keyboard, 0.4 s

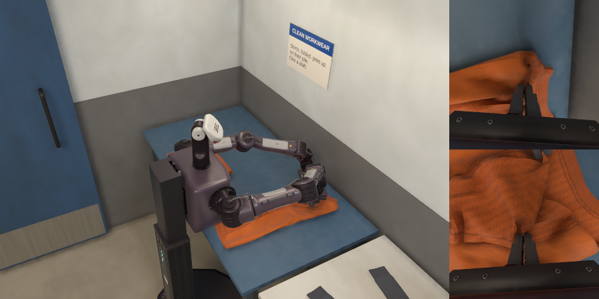R 432 1415 1471, 0 97 23, 100 -1 4, 3. L 464 1416 1612, 32 94 -12, 94 -30 14, 3. Base. Camera 2237, -1 58 81, 100 1 0

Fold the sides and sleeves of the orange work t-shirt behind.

R> x3 L> z13
